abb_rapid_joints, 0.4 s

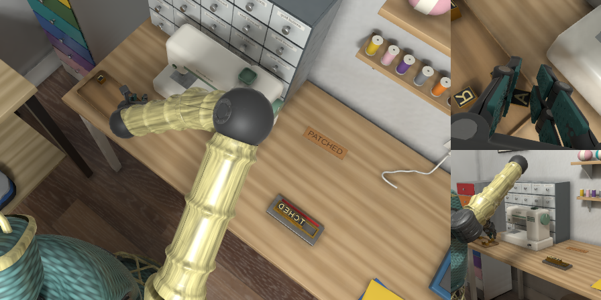R joints 123 0 48 118 46 46 119, 667 197 74, 62 28 -73, 41 -91 0, 23. Torso joints 541. Camera 176 -281 1286, 36 11 -93, 44 -90 6
MoveAbsJ [123.3,0.4,48.1,117.6,46.3,45.9,119.1], vmax, fine, tool0;
g_MoveTo 23.1;
Set_torso [540.9];

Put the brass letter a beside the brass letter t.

MoveAbsJ [126.2,2.7,48.3,121.2,50.5,50.3,122.0], vmax, fine, tool0;
g_MoveTo 14.3;
